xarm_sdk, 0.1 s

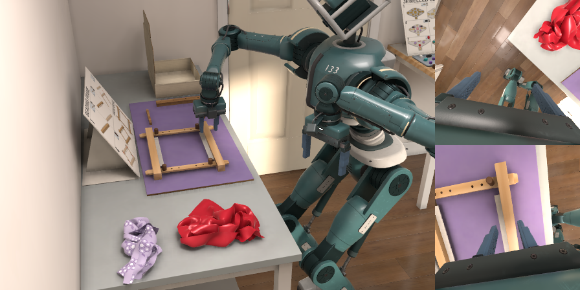R 415 -269 77, -1 -22 -98, -100 8 -1, 42. L 298 337 247, -1 0 -100, 34 -94 0, 110. Base. Camera 951 1355 971, -29 -82 -49, -94 34 -2
right.set_servo_cartesian([415.1, -269.4, 77.1, -179.5, -12.5, -94.5])
right.set_gripper_position(325)
left.set_servo_cartesian([297.8, 336.5, 246.5, -179.8, 0.3, 20.2])
left.set_gripper_position(850)
base.move(0.0, 0.0, 0.0)

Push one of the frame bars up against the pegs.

right.set_servo_cartesian([415.0, -246.6, 70.1, -179.8, -12.0, -97.8])
left.set_servo_cartesian([298.0, 336.9, 246.6, -179.8, 0.4, 20.2])
